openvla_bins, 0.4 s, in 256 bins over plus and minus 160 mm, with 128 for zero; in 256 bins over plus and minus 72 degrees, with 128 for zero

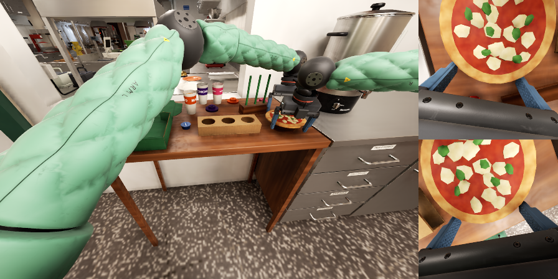R 318 -50 559, 4 68 73, 98 12 -17, 110. L 347 -135 673, -4 90 43, -98 -12 17, 110. Base. Head 2 36. Camera 333, -1 -80 -60

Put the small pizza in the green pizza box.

129 119 128 128 129 128 255 127 126 119 128 128 128 255 128 128 128 128 128
